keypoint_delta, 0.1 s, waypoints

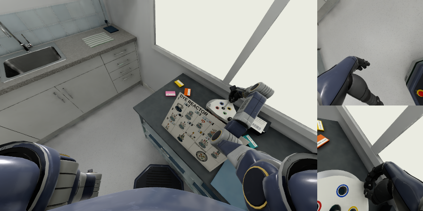R 499 588 456, 0 100 0, 30 0 95, 17, tips 15 31 123, 24 63 125, 6 64 125, -9 40 60, -21 40 54. L -467 976 -58, 43 81 -40, 71 -57 -41, 96, tips 15 12 123, 21 -106 124, 4 -106 125, -13 -107 122, -28 -104 102. Base. Camera 1570, 0 82 57, 100 0 0

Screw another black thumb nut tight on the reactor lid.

R500500500496500519504500480t503523491i498488496m500488495r500500499l500500498 L499501500502498500502499499 B500500500
